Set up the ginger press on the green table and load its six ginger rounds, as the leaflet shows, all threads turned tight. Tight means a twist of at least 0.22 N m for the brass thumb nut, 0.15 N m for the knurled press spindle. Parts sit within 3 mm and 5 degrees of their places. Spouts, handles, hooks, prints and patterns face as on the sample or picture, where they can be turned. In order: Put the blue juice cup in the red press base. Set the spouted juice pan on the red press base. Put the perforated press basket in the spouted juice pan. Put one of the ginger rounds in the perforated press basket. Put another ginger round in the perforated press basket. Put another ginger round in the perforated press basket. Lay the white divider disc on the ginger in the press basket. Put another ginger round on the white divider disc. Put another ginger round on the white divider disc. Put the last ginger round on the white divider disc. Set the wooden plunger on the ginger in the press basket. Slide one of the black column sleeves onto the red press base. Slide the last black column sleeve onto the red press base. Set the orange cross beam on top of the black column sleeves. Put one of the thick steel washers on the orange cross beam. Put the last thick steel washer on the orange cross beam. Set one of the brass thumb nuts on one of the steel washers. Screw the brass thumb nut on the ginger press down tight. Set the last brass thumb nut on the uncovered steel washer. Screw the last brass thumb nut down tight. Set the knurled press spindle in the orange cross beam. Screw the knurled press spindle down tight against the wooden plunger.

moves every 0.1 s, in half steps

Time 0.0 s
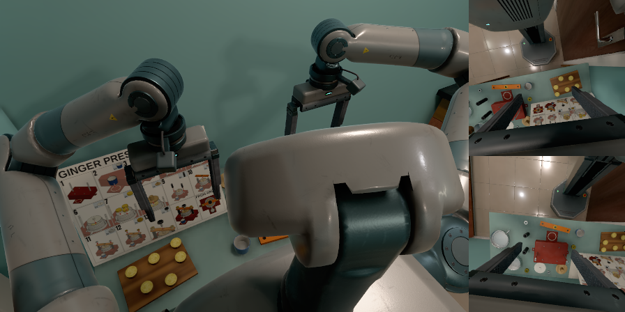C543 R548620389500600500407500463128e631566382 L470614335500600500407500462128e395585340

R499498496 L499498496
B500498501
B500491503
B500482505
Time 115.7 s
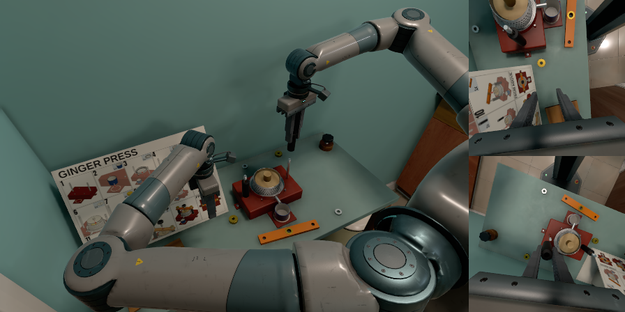C543 R543651430500600500420500440026e624572456 L472677378500600500542500409050e443610298

R490522496
R499516498
hold
hold
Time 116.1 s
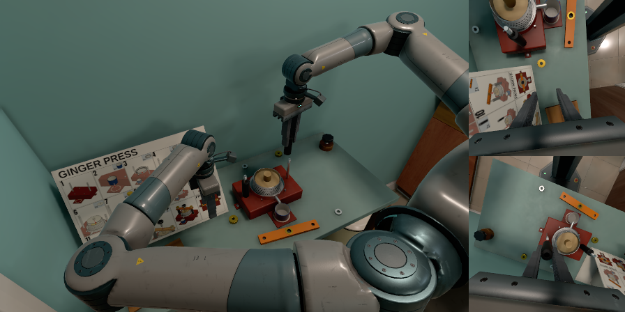C543 R542654430500600500420500440026e622575456 L473677378500600500542500409050e443609298

L502498499
hold
hold
R512506491e500500500
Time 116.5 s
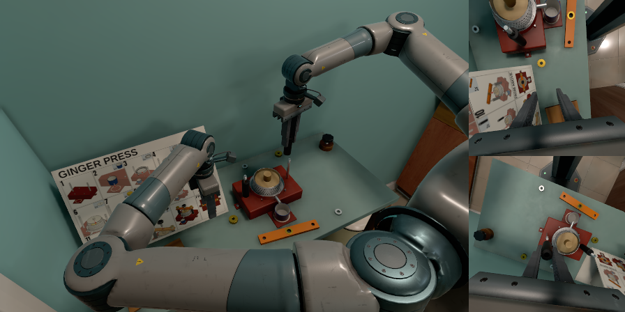C543 R541654430500600500420500440026e622575456 L473677378500600500542500409050e443609298

R519514482e503502501
R519518482
R510516487
R506516493
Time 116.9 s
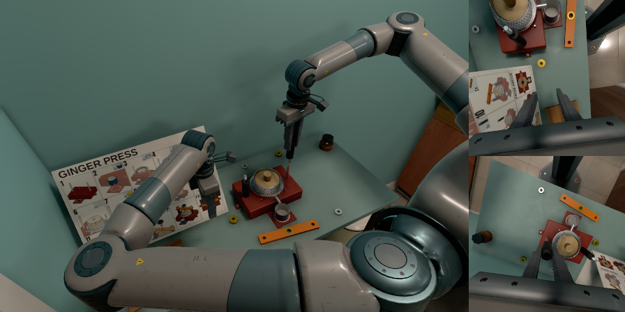C543 R544657427500600501420500440026e622575457 L473677378500600500542500409050e443610298

R504522499
R504542499
R504564500
R504580499
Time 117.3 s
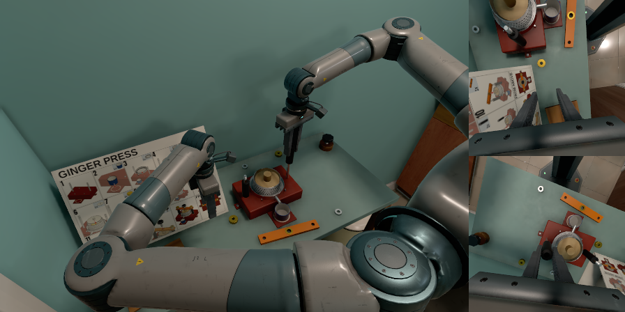C543 R544664427500600500420500440026e621579457 L473677378500600500542500409050e443610298

R502584499
R502584499e486550503
R502580499e488550503
R504560499e492534501
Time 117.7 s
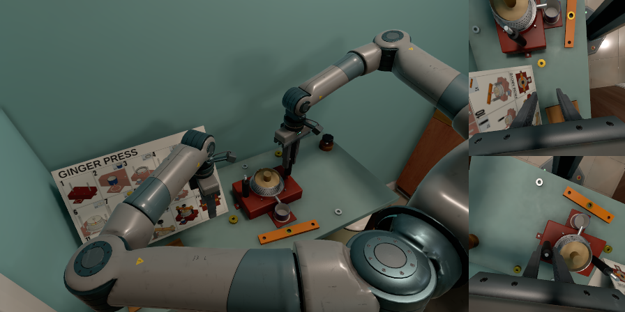C543 R543680427500600500420500440026e619589458 L473677378500600500542500409050e443609298

R504536499e494526500
R504516499e496514500
R504506499500500500511
hold
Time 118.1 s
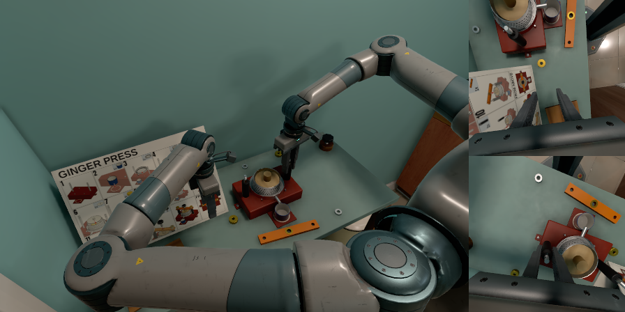C543 R544685427500600500420500440032e619592458 L473677378500600500542500409050e443609298

hold
hold
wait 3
R502494499
R502472499
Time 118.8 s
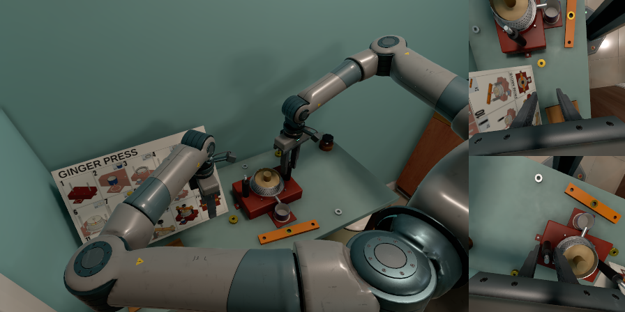C543 R544685427500600500420500440037e619592458 L473677378500600500542500409050e443609298

R504448499
R507436491500510500500
R512442482500520500500
R517466467498532501500
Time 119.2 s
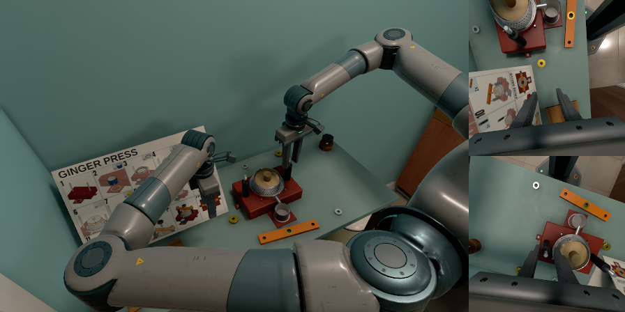C543 R544675425500600500416500446037e620586458 L473677378500600500542500409050e443609298

R523490461500540500500
R525508455500544500500e495494498
R525512454500544500511
R524512452498544501500
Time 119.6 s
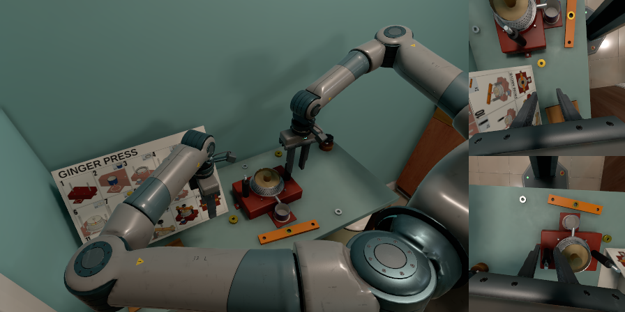C543 R548676417500600500404500471037e619584458 L473677378500600500542500409050e443610298

R524510452498544501500
R524512452500544500500
R521512451500544500500
R517514450500544500500
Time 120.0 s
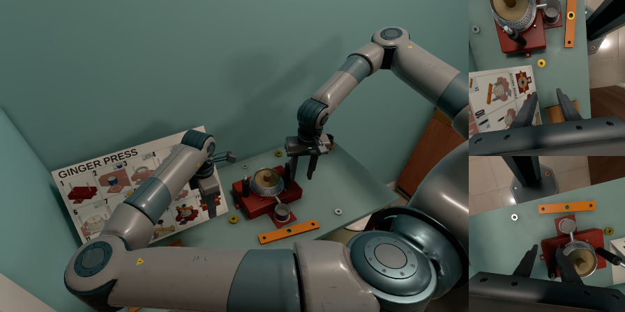C543 R551678408500600501400500498048e617585457 L473677378500600500542500409050e443610298

R512514450498544501500
R508514450498544501500
R503512449500544500500
R499512449500544500500e460510486
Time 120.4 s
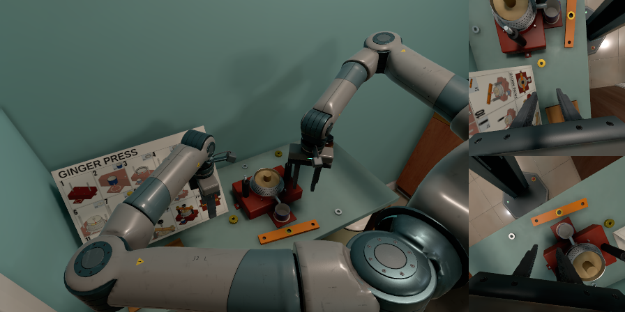C543 R552681399500600500403500526048e612588456 L473677378500600500542500409050e443610298

R493512449500544500500e454510482
R489514451498544501500e456514481
R485514452498544501500
R482514454500544500500
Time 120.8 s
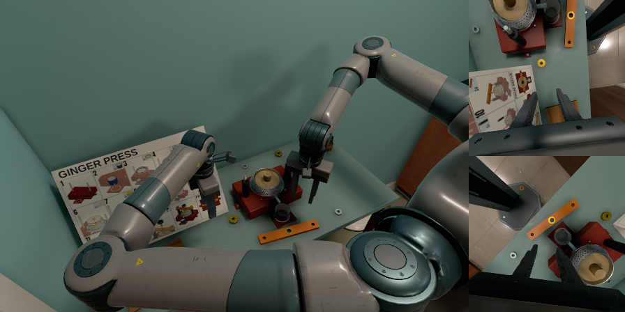C543 R549683391500600500414500551048e603589452 L473677378500600500542500409050e443610298

R478512455500544500500
R474512456500544500500
R475516458500544500500
R476520460500544500500
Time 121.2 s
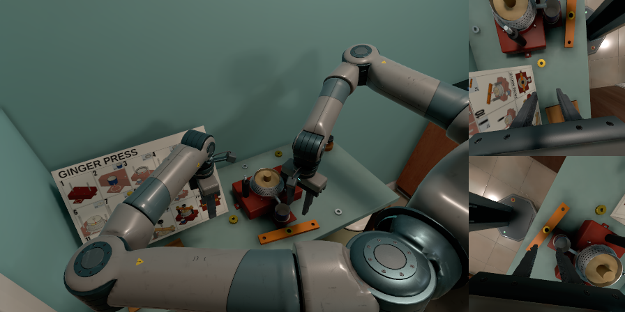C543 R544686383500600500432500573048e594593448 L473677378500600500542500409050e443610298

R479524463501544502500
R480530467499544503500
R484538470499544503500
R487542477498544501500e479538485
